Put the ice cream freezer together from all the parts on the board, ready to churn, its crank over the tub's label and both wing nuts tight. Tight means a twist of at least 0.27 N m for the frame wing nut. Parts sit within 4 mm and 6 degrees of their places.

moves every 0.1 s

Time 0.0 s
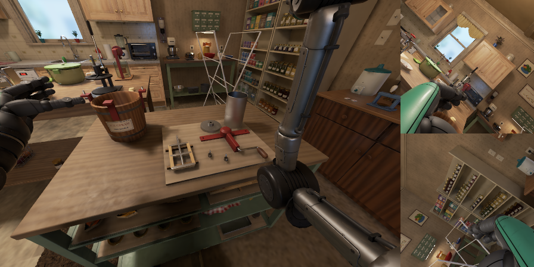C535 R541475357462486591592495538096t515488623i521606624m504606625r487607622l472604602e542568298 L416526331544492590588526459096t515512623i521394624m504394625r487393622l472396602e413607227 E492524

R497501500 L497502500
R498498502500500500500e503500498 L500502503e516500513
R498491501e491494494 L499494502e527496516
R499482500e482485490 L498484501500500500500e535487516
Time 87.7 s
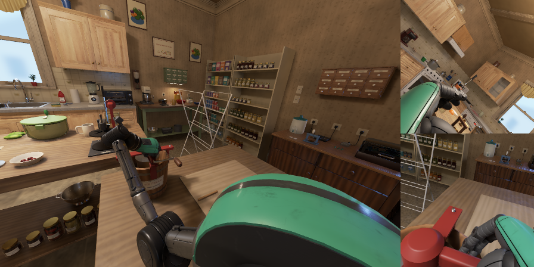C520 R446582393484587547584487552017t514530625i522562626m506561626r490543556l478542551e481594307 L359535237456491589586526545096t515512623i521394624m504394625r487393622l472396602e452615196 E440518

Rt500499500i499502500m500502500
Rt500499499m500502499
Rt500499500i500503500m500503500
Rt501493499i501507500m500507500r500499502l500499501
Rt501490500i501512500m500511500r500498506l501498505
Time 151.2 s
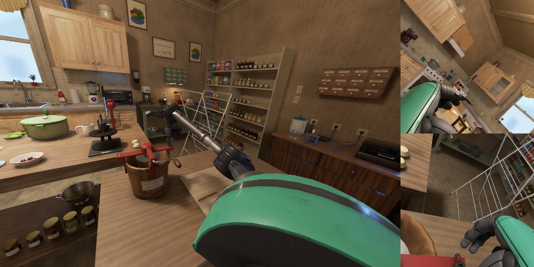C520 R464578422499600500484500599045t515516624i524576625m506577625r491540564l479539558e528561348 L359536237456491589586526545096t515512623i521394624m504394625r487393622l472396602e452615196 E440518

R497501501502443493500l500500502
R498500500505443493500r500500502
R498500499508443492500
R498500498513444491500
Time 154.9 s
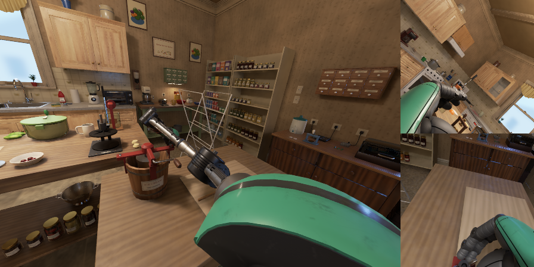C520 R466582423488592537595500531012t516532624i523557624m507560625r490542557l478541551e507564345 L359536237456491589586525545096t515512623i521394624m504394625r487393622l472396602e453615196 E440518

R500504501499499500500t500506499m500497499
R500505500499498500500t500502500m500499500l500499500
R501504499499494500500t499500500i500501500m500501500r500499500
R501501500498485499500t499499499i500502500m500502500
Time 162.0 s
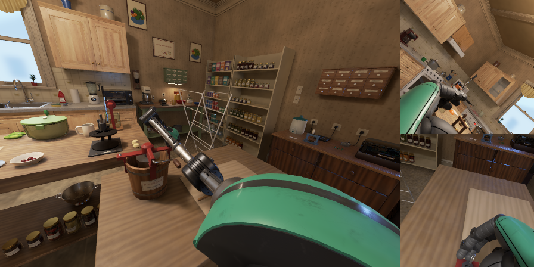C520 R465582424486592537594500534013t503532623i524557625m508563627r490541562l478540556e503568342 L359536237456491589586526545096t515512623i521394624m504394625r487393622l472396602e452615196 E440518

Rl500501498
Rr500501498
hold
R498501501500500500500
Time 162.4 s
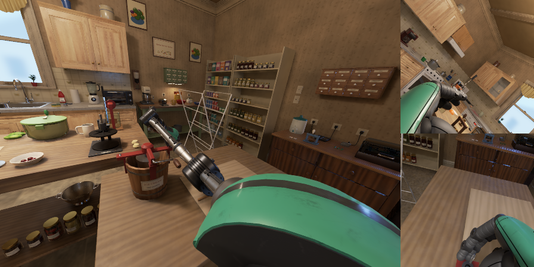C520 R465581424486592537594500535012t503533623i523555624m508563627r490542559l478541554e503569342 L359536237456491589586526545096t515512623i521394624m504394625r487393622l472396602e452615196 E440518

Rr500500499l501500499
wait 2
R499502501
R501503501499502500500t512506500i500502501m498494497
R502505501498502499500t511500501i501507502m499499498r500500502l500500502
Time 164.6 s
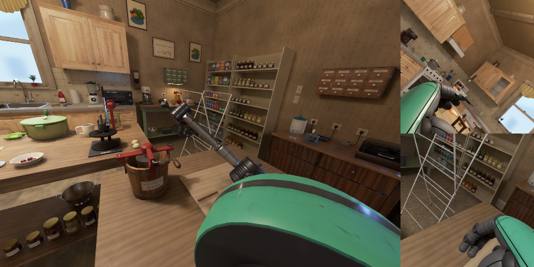C520 R485567417478593530549483585030t515524625i524569625m506570625r490541566l479539559e545571342 L359536237456491589586526545096t515512623i521394624m504394625r487393622l472396602e452615196 E440518

R527507492502481495500
R527510493502482495500
R527516494501483494500
R525519494501483494500
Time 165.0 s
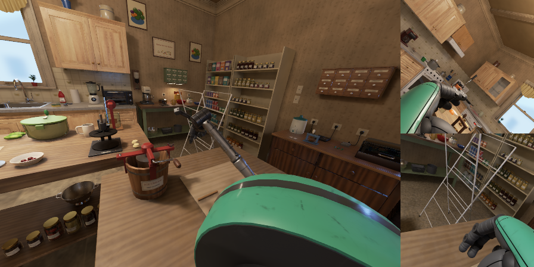C520 R496570413477594527523478595030t515524625i524569625m506570625r490541566l479539559e555581333 L359536237456491589586526545096t515512623i521394624m504394625r487393622l472396602e452615196 E440518

R524521494501482494500
R523523494501482494500
R522524494501482493500
R522524494501482493500
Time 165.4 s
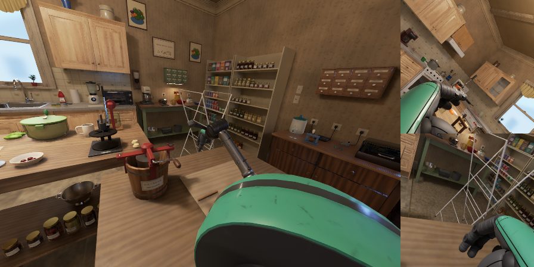C520 R507578410479595523496476597030t515524625i524569625m506570625r490541566l479539559e560591323 L359535237456491589586526545096t515512623i521394624m504394625r487393622l472396602e452615196 E440518

R522523494500482494500
R522524494500482494500
R521524494501482494500
R521524494501481493500
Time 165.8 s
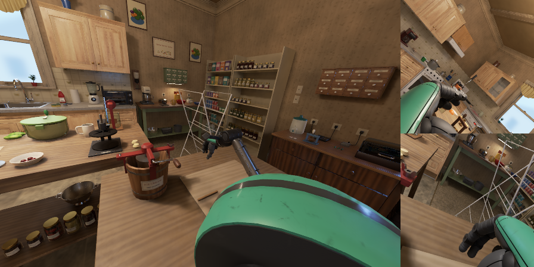C520 R516588406482597518469477592030t515524625i524569625m506570625r490541566l479539559e564596314 L359536237456491589586526545096t515512623i521394624m504394625r487393622l472396602e452615196 E440518

R521523494500481493500
R522523493500482494500
R522523493501482494500
R522524494501481494500
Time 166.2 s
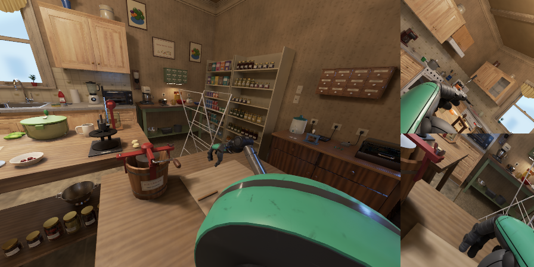C520 R526597403486598515444480580030t515524625i524569625m506570625r490541566l479539559e567597309 L359536237456491589586526545096t515512623i521394624m504394625r487393622l472396602e452615196 E440518

R521524494500481494500
R521524493500482493500
R521523493501482493500
R522524493501482494500
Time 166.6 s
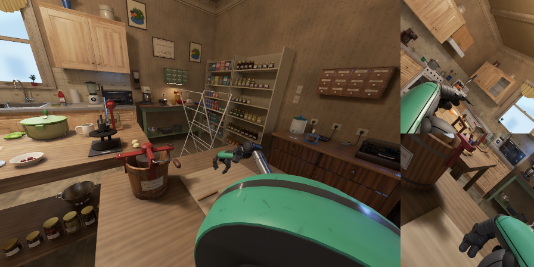C520 R535606400491599513423485562030t515524625i524569625m506570625r490541566l479539559e570596306 L359536237456491589586526545096t515512623i521394624m504394625r487393622l472396602e452615196 E440518

R522524494500481494500
R522524494500481493500
R521523493500481493500
R521523493500482494500
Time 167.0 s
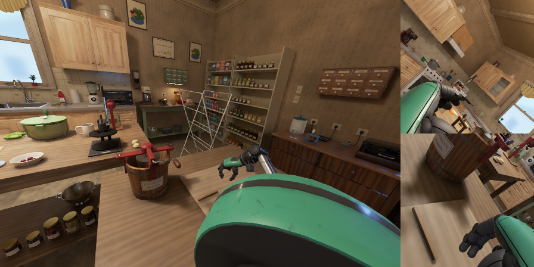C520 R545615397497599512408492539030t515524625i524569625m506570625r490541566l479539559e573593306 L359536237456491589586526545096t515512623i521394624m504394625r487393622l472396602e452615196 E440518

R521523493500483494500
R521525494500484495500
R519528494497487497500
R516529496494492499500
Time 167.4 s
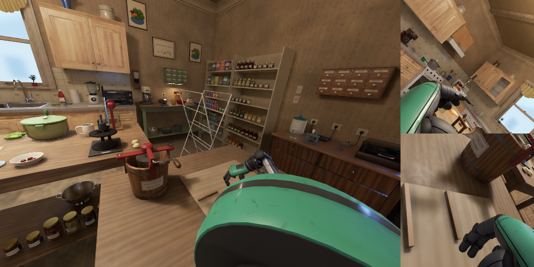C520 R554625394500599511401499517030t515524625i524569625m506570625r490541566l479539559e574591307 L359536237456491589586526545096t515512623i521394624m504394625r487393622l472396602e452615196 E440518

R513527498493496500500
R510523499493499501500
R505514499
R501506500
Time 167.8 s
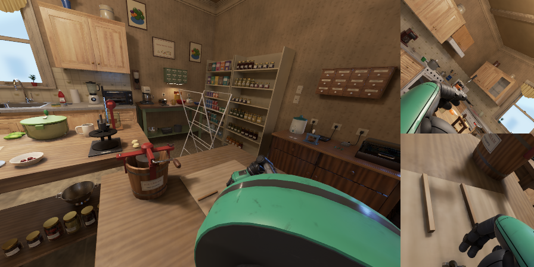C520 R558634392499600502401499514030t515524625i524569625m506570625r490541566l479539559e573590310 L359536237456491589586526545096t515512623i521394624m504394625r487393622l472396602e452615196 E440518

hold
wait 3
R499502500
hold
R499502500
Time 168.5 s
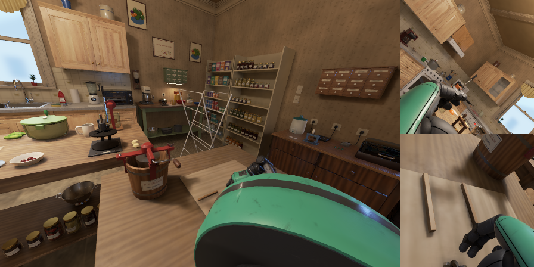C520 R558634392499600502401499514030t515524625i524569625m506570625r490541566l479539559e573590310 L359536237456491589586526545096t515512623i521394624m504394625r487393622l472396602e452615196 E440518

hold
hold
R499505502499498499500
R498508503498497499500
R498510503498497499500
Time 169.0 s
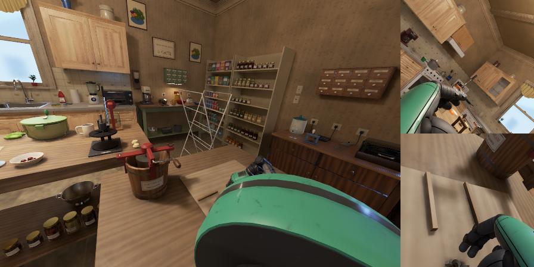C520 R558636392500600500401500511030t515524625i524569625m506570625r490541566l479539559e573589312 L359536237456491589586526545096t515512623i521394624m504394625r487393622l472396602e452615196 E440518

R498512502
R499514500
R499513500
R500509501
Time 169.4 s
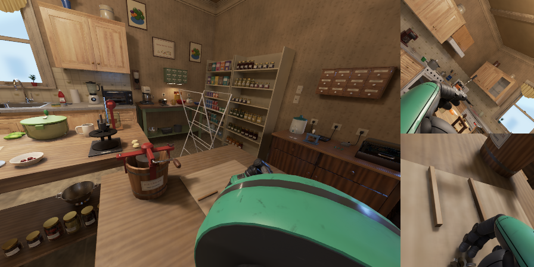C520 R558640392500600500401500511030t515524625i524569625m506570625r490541566l479539559e572590313 L359536237456491589586526545096t515512623i521394624m504394625r487393622l472396602e452615196 E440518

hold
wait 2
Rt499502500i500497500m500497500
Rt499505500i500495500m500495500
hold
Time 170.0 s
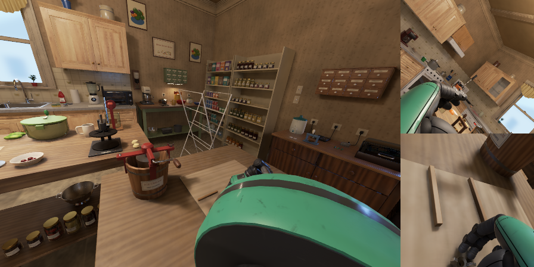C520 R558640393501600500401501511026t516525625i524566626m506566625r490541566l479539559e572590313 L359536237456491589586526545096t515512623i521394624m504394625r487393622l472396602e452615196 E440518

Rt499506500i500494500m500495500
Rt500507499i500495500m500495500
Rt500507499i500494500m500495500
Rt500508499i500494500m500495500
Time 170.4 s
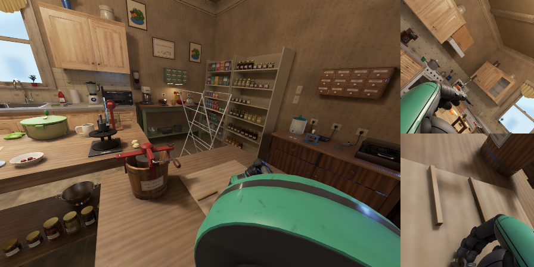C520 R558640393501600500401501511018t516527625i524560626m506560625r490541566l479539559e572590313 L359536237456491589586526545096t515512623i521394624m504394625r487393622l472396602e452615196 E440518

Ri500494500m500495500
Rt499508499i500494500m500495500
Rt500503499i500499499m500495500
Rt500505499i499497499m500499500
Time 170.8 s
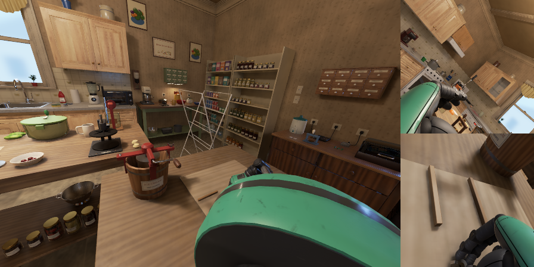C520 R558640393501600500401501511013t515528625i524556626m506555626r490541566l479539559e572590313 L359536237456491589586526545096t515512623i521394624m504394625r487393622l472396602e452615196 E440518

Rt500510497i499496498m500499498l500500499
R499504500t501515496i499493498m500497497r500500497l501500497
Rt501516496i499493498m500495498
Ri498493498r500500497l501501497
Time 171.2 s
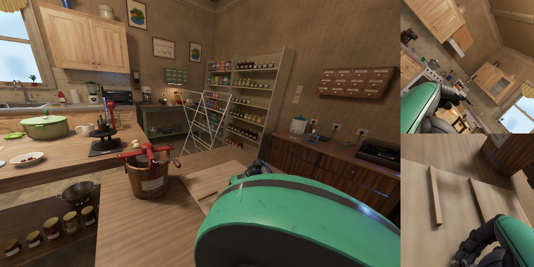C520 R558640393500600500401500511010t515530625i524555626m507556625r490541563l479539557e572590313 L359536237456491589586526545096t515512623i521394624m504394625r487393622l472396602e452615196 E440518

Rm499495498r500500497l501500497
Rl500500498
Rt502514496r500500497l500500498
hold
R499502501r499501497l500501498
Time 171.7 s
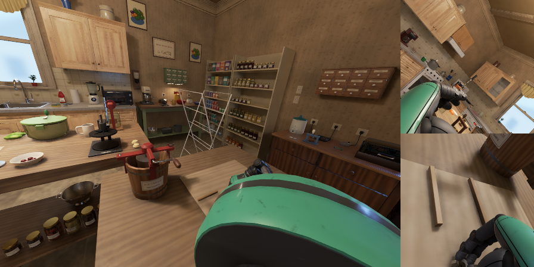C520 R558640393500600500401500511010t514530625i524555626m506555625r491540559l479539554e572590313 L359536237456491589586526545096t515512623i521394624m504394625r487393622l472396602e452615196 E440518

R499492501
R498479501
R492469501r500501498l500501499
R485466500501500501500
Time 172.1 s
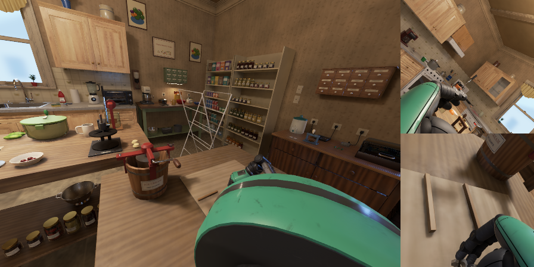C520 R557633392500600500401500511010t515531625i524556626m506555625r490541557l479541552e573589312 L359535237456491589586526545096t515512623i521394624m504394625r487393622l472396602e452615196 E440518

R473464499503499502500e507497494
R463464499504499502500
R457464499504499502500
R455464499504499503500
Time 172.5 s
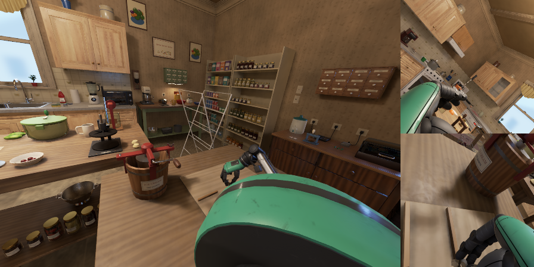C520 R543617392498600505400498509010t515531625i524556626m506555625r490542556l478541551e574589311 L359536237456491589586526545096t515512623i521394624m504394625r487393622l472396602e452615196 E440518

R455464499505499503500
R456464499505499503500
R456464499505499503500
R455464499504499503500
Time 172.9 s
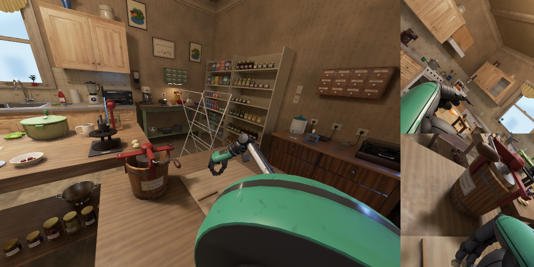C520 R525601392494599513401493508010t515531625i524556626m506555625r490542556l478541551e571588315 L359536237456491589586526545096t515512623i521394624m504394625r487393622l472396602e452615196 E440518

R455464499504498503500
R455464499505498503500
R455464499505499503500
R455464499505499502500e495482519
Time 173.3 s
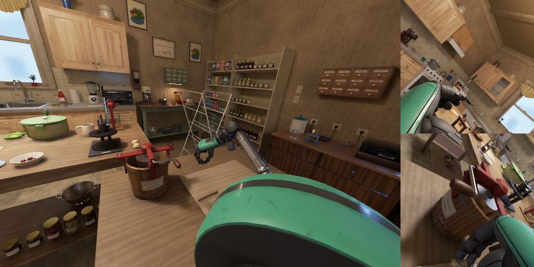C520 R507586391491598519401490505010t515531625i524556626m506555625r490542556l478541551e568584322 L359536237456491589586526545096t515512623i521394624m504394625r487393622l472396602e452615196 E440518

R455466500505499502500e494478521
R454468499504499503500e492477521
R451473499503499503500e491475521
R449479499502498502500e491470521
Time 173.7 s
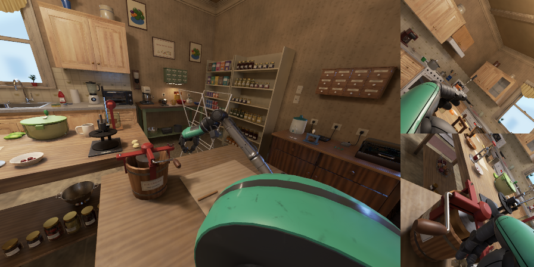C520 R488572391488596524401487503010t515531625i524556626m506555625r490542556l478541551e565574332 L359536237456491589586526545096t515512623i521394624m504394625r487393622l472396602e452615196 E440518

R446486500500498501500
R444491500498499501500
R441497500497499501500
R440501500497498500500
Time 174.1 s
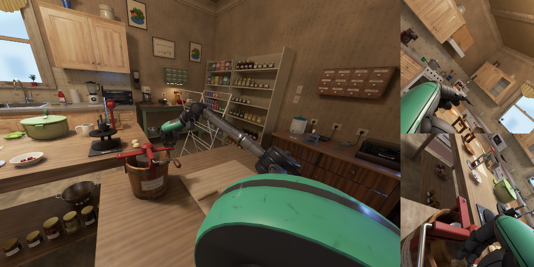C520 R466568391488597522401487501010t515531625i524556626m506555625r490542556l478541551e559554341 L359535237456491589586526545096t515512623i521394624m504394625r487393622l472396602e452615196 E440518

R440502501497498500500i499492497r500501499l500501499
R441502502497499500500e462435507
R440503502496500500500
R439504502496499500500
